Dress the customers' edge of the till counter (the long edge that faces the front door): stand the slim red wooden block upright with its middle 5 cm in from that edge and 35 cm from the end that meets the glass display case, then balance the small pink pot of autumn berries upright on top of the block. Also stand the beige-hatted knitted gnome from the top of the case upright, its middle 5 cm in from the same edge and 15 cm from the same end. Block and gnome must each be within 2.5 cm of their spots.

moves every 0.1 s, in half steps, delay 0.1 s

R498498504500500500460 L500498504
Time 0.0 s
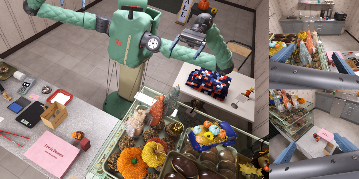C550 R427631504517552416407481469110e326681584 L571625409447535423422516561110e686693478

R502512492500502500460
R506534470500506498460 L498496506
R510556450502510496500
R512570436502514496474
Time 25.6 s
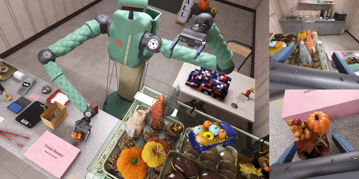C550 R433829388468569434410501544087e370722494 L571625409447535423422516561110e686692479

hold
hold
hold
R498498502500500500493
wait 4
R502474510
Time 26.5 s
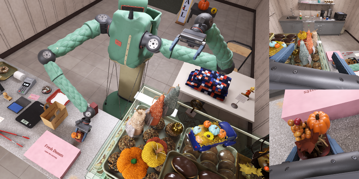C550 R433829388468568434410500544065e370722494 L571625409447535423422516561110e686692479

R504448518
R506420524500504500500e490456502
R508408530500506500500e492446502 Le500504498
R510394538500508500500e488438506
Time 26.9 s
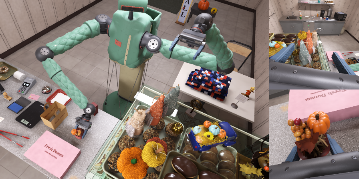C550 R434816392467569435411500545065e367714496 L571625409447535423422516561110e687692479

R514396550500508500500e486442510
R520414570500510500500e488456510 Le498502496
R525430588500510500500e488468512
R529448602500512500500e490478510
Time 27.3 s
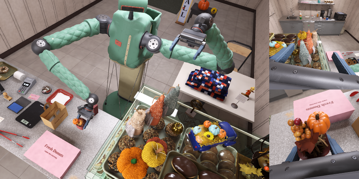C550 R438798405463569437414501551065e362703500 L571625409447535423422516561110e686692479

R531464606500510500500e498492504
R533474610500510502500e498502502
R533476610500510500500e500504500
R531482608500510500500e504508496
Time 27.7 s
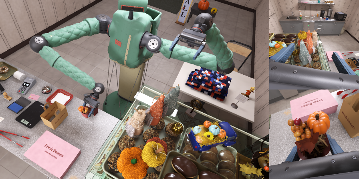C550 R445792427459568440418501557065e360701502 L571625409447535423422516561110e686692479

R527484598500508500500e506506494
R525496586502508500500e510520490
R522506572500508500500e510524488
R514518548500506500500
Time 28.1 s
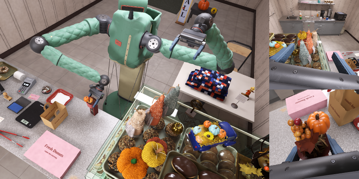C550 R450791445456568442421501561065e361704501 L571625409447535423422516561110e686692479

R508524530500504500500
R502518514
R500506506
hold
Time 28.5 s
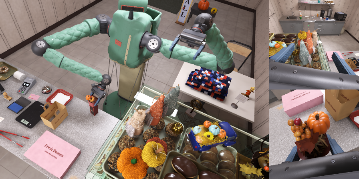C550 R451795448455569443422501563065e362707501 L571625409447536423422516561110e686692479

hold
R500510504
R500522502500502502500
R498524502
R500518504
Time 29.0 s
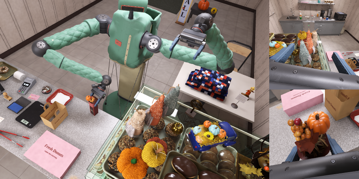C550 R451798448454568444423500564065e363710500 L571625409447535423422516561110e686692479

R500508504
Re506498494
hold
hold
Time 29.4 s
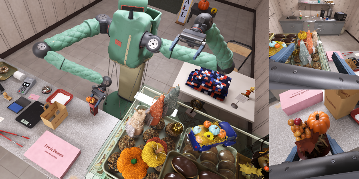C550 R451799449454568443423500564065e363710499 L571625409447535423422516561110e686692478

R498500502500500500535
hold
hold
hold
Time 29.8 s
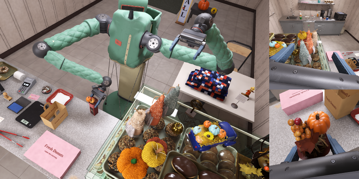C550 R451800449454568444423500564091e363711499 L571625409447535423422516561110e686692478

hold
hold
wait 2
R500494506
R510480516
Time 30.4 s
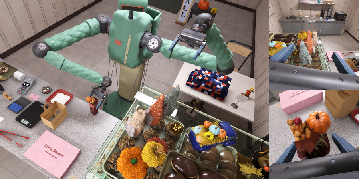C550 R451800448454568444423500564100e363711499 L571625409447535423422516561110e686692478

R522464530
R534446544e518482482
R540432550500498500500e530448472
R540416548498494500500e534412470
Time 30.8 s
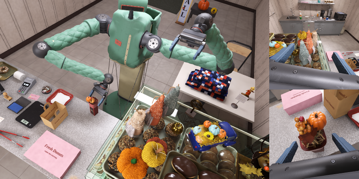C550 R456792455454568443423500563100e366705496 L571625409447535423422516561110e686692479

R536404542498490500500e526408482
R530396530498484500500e508418502
R524392514496480500500e496424516
R524394490494478500500e498422518
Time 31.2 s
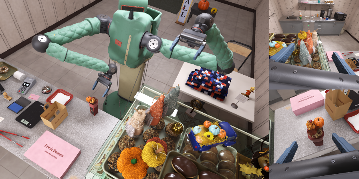C550 R464772462459567438417501556100e368687496 L571625409447535423422516561110e686691479

R528398468496478500500e500424518
R532404446496478500500e500430518
R534412434496478500500e504442516
R534416428494478500500e504448514
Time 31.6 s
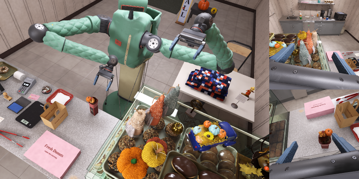C550 R470752454470565431409503542100e369672500 L571625409447535423422516561110e686692479

R532418428494478500500e506456512
R532418428494478500500e500480508
R532416428494478500500e500492504
R532418428494478500500e504486502
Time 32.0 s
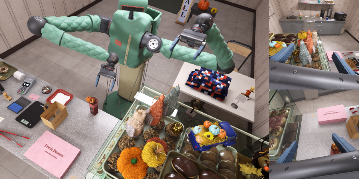C550 R477735438481563425404503527100e369665503 L571625409447535423422516561110e687691479

R535416426494478500500e510476500
R534420430496478500500e514476498
R534418430496478500500e514478496
R532420430494478500500e518484492
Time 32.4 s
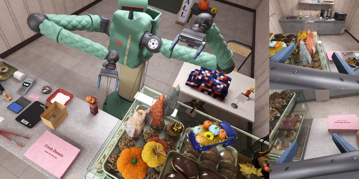C550 R484718422493561421401504512100e371658503 L571625409447536423422516561110e686692479

R534416428494478500500e520484490
R532418430494478500500e522486488
R532418430494478500500e524488484
R532418430494478500500e528488480
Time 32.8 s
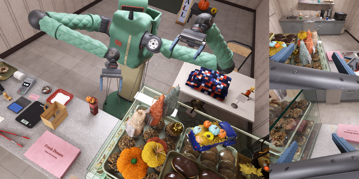C550 R492702407505558419400503496100e374654502 L571625409447536423422516561110e687691479

R534418430494478500500e532490478
R534420430494478500500e532492476
R534418430494476498500e534496474
R536414430494474498500e538496472
